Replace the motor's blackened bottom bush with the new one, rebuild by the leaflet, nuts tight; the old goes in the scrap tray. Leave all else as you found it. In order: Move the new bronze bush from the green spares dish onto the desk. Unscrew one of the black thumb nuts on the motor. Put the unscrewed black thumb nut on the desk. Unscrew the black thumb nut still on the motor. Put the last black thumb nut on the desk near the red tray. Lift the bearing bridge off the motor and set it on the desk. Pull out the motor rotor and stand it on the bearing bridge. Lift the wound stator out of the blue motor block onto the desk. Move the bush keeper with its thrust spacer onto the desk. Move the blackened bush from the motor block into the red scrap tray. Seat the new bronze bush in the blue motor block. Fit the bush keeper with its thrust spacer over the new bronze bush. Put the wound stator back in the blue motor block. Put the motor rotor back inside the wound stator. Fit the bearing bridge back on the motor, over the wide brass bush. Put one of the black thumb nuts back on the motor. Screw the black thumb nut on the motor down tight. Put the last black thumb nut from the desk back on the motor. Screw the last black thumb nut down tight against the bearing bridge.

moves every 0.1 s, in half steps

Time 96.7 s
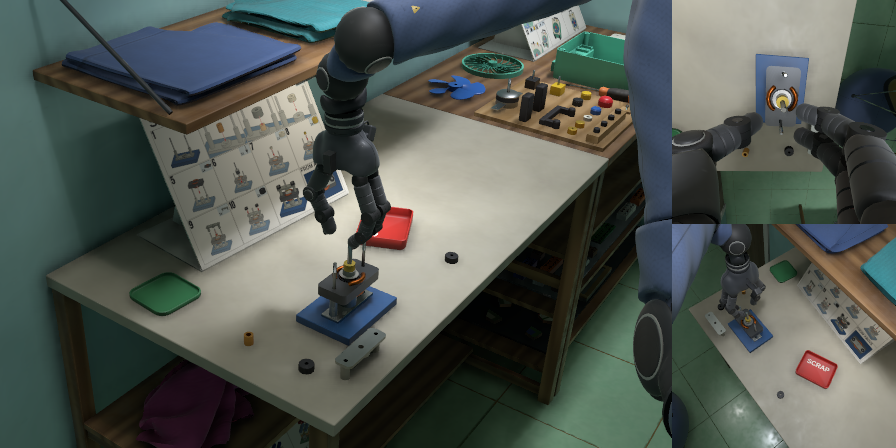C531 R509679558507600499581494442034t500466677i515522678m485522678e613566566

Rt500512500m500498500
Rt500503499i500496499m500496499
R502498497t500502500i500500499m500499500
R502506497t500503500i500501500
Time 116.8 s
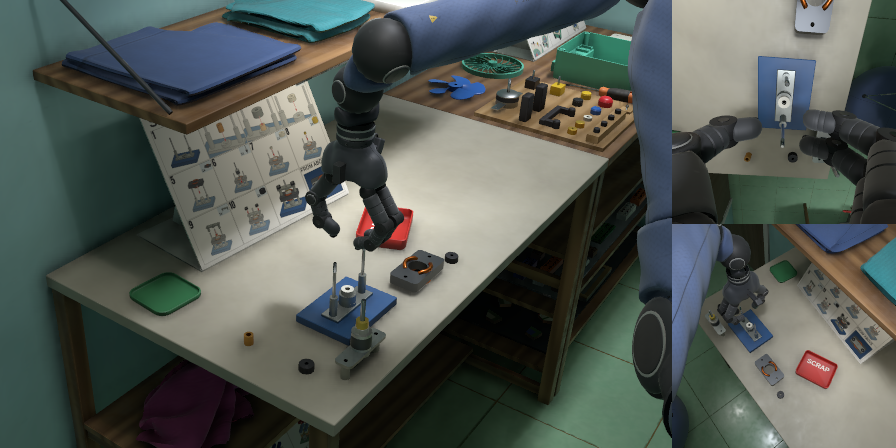C531 R511685560500600500581500442041t500464663i515528659m485528660e619574574

Rt500503496
hold
Rt500503499
R501506498m500501500
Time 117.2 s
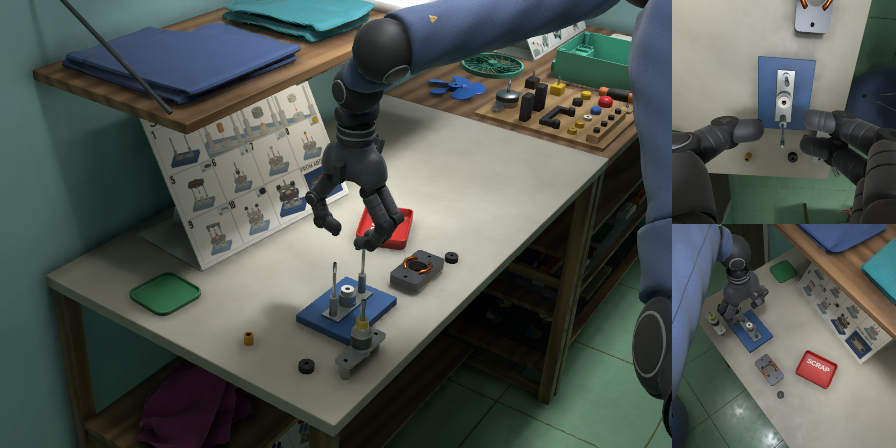C531 R511685560500600500581500442038t500468659i515528660m485528660e619574574

R501520498
R501540498
R503556500
R503568500500502500500
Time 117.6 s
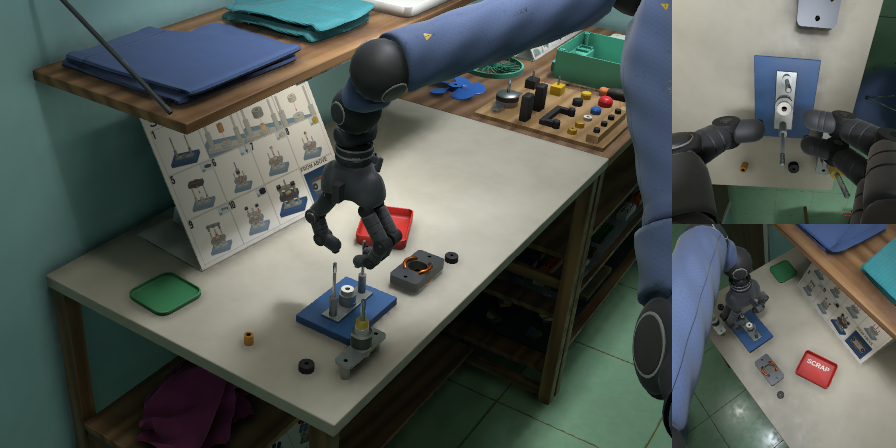C531 R511695560501600500581499442037t500469659i515528660m485529660e616578578

R501572498
R500570497
R501564498
R504550498
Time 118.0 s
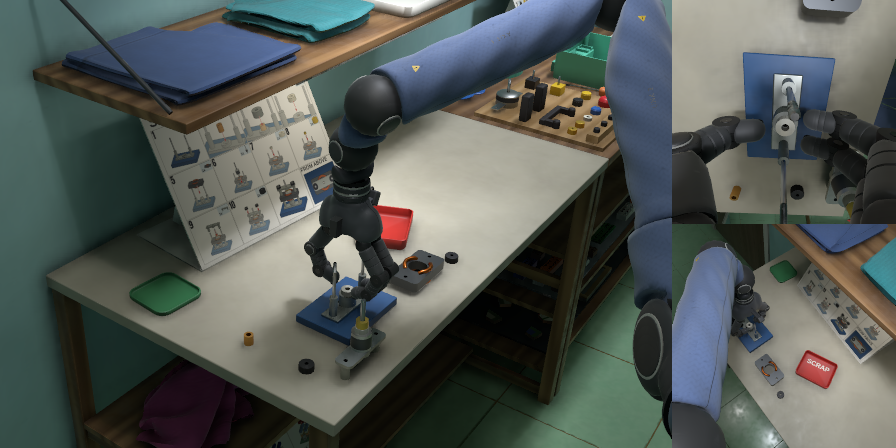C531 R511711560501600500581499441037t500469659i515528660m485529660e612586584

R502536497
R502520497
hold
R501496498
